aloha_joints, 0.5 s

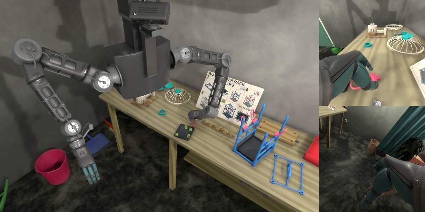R joints 20 134 -67 144 1 -12 105, 288 -446 250, 0 0 -100, 100 0 0, 96, tips 15 -12 123, 21 106 124, 4 106 125, -13 107 122. L joints 32 73 -88 116 88 -77 -87, 109 343 35, -35 36 -87, 72 70 1, 24, tips 15 -20 124, 15 -75 125, 6 -44 74, -10 -40 65. Torso joints 460. Base. Camera 945 -468 1078, -66 40 -63, 54 84 -3
[0.552, 1.282, -1.541, 2.023, 1.530, -1.342, -1.513, 0.25, 0.015, -0.020, 0.124, 0.015, -0.075, 0.125, 0.006, -0.044, 0.074, -0.010, -0.040, 0.065, 0.351, 2.340, -1.167, 2.505, 0.012, -0.206, 1.836, 1.00, 0.015, -0.012, 0.123, 0.021, 0.106, 0.124, 0.004, 0.106, 0.125, -0.013, 0.107, 0.122, 0.460, 0.000, 0.000, 0.000]

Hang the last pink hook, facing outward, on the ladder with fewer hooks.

[0.536, 1.246, -1.547, 1.972, 1.518, -1.324, -1.527, 0.29, 0.015, -0.017, 0.124, 0.015, -0.076, 0.125, 0.006, -0.044, 0.074, -0.010, -0.040, 0.067, 0.351, 2.340, -1.167, 2.505, 0.012, -0.206, 1.836, 1.00, 0.015, -0.012, 0.123, 0.021, 0.106, 0.124, 0.004, 0.106, 0.125, -0.013, 0.107, 0.122, 0.460, 0.000, 0.000, 0.000]
